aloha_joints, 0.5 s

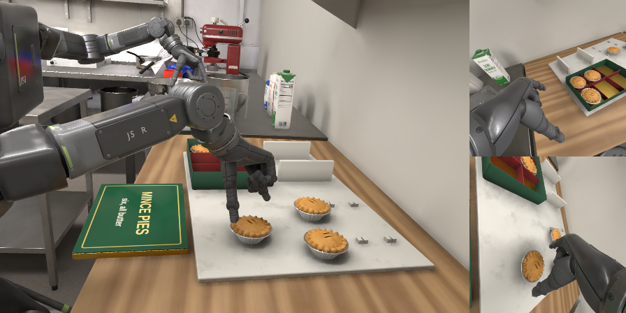R joints 40 61 -32 101 63 -62 -21, 522 -364 79, 23 -26 -94, 75 66 0, 66, tips 15 -8 124, 15 102 125, 6 43 74, -10 40 66, -21 39 60. L joints 66 69 -50 105 90 -64 32, 485 274 201, -7 -42 -91, -99 16 0, 72, tips 16 12 123, 16 -106 124, 6 -44 75, -10 -40 66, -22 -39 60. Torso joints 316. Base. Camera 333 -933 375, 24 91 -33, 97 -24 7
[1.152, 1.201, -0.873, 1.835, 1.569, -1.125, 0.552, 0.75, 0.016, 0.012, 0.123, 0.016, -0.106, 0.124, 0.006, -0.044, 0.075, -0.010, -0.040, 0.066, -0.022, -0.039, 0.060, 0.691, 1.071, -0.562, 1.768, 1.101, -1.083, -0.374, 0.69, 0.015, -0.008, 0.124, 0.015, 0.102, 0.125, 0.006, 0.043, 0.074, -0.010, 0.040, 0.066, -0.021, 0.039, 0.060, 0.316, 0.000, 0.000, 0.000]

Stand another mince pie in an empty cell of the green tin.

[1.152, 1.201, -0.873, 1.835, 1.568, -1.125, 0.552, 0.74, 0.015, 0.012, 0.123, 0.016, -0.106, 0.124, 0.006, -0.044, 0.075, -0.010, -0.040, 0.067, -0.021, -0.039, 0.060, 0.672, 1.071, -0.564, 1.748, 1.103, -1.057, -0.393, 0.68, 0.015, -0.008, 0.124, 0.015, 0.102, 0.125, 0.006, 0.044, 0.074, -0.010, 0.040, 0.066, -0.021, 0.039, 0.059, 0.316, 0.000, 0.000, 0.000]
